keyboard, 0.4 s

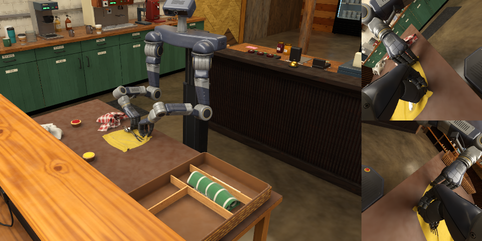R -288 950 1831, -5 99 -10, 81 -2 -59, 0, tips 15 44 121, 19 56 124, 4 53 123, -12 54 122, -27 56 109. L -199 949 1730, -8 100 -4, 70 3 -72, 0, tips 16 -40 122, 22 -53 125, 4 -48 123, -12 -49 122, -28 -51 109. Base. Camera 964, 0 44 90, 100 0 0

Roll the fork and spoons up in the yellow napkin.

R> d1 s1 thumb 0 2 -1 index -1 -3 -1 middle 0 -1 0 ring 0 -2 0 little 0 -2 0 L> thumb 0 -3 -1 index 0 3 -1 middle 1 2 0 ring 0 1 0
